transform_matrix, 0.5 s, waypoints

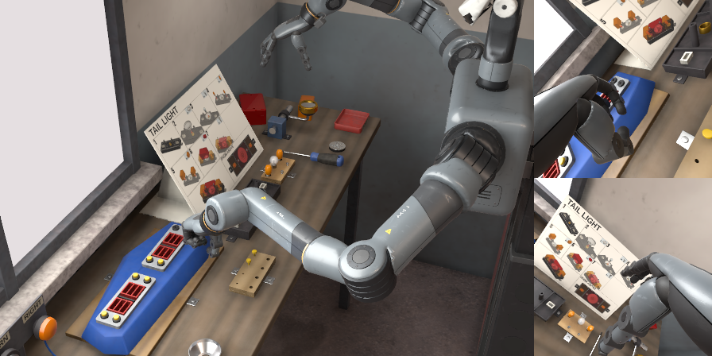R 561 -232 360, 0 0 -100, 100 0 0, 96, tips 17 -13 122, 29 106 123, 6 107 125, -18 107 121. L 630 229 77, 2 -4 -100, -84 54 -4, 8, tips 17 -29 108, 25 -63 109, 6 -44 74, -13 -40 66. Base. Camera 129 1464 1181, 23 -80 -56, -96 -28 1
right matrix: 0.000 1.000 -0.001 0.561 1.000 0.000 0.001 -0.232 0.001 -0.001 -1.000 0.360; gripper: 0.096; thumb: 0.017 -0.013 0.122; index: 0.029 0.106 0.123; middle: 0.006 0.107 0.125; ring: -0.018 0.107 0.121
left matrix: -0.545 -0.838 0.025 0.630 -0.838 0.544 -0.038 0.229 0.018 -0.041 -0.999 0.077; gripper: 0.008; thumb: 0.017 -0.029 0.108; index: 0.025 -0.063 0.109; middle: 0.006 -0.044 0.074; ring: -0.013 -0.040 0.066
base: 0.000 0.000 0.000

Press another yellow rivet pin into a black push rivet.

right matrix: 0.000 1.000 0.000 0.561 1.000 0.000 0.000 -0.232 0.000 0.000 -1.000 0.360
left matrix: -0.550 -0.834 0.044 0.545 -0.835 0.549 -0.031 0.187 0.002 -0.054 -0.999 0.048; thumb: 0.016 -0.029 0.108; index: 0.026 -0.063 0.109
